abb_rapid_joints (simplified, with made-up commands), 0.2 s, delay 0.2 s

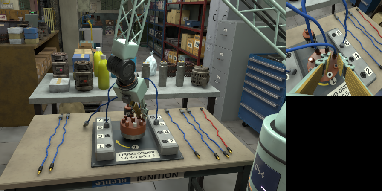R joints 28 46 120 -65 39 160, 492 -466 160, -33 -46 -82, -80 60 -1, 24. Torso joints 238. Base. Camera 675 586 655, -17 -92 -35, -99 17 3
MoveAbsJ [28.3,46.1,120.4,-64.9,38.6,159.7], v10, fine, tool0;
g_MoveTo 24.2;
Set_torso [238.4];
Set_base [0.0,0.0,0.0];

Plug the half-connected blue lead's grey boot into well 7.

MoveAbsJ [27.4,44.5,120.3,-62.5,39.6,157.6], v80, fine, tool0;
Set_base [0.1,-0.1,0.0];
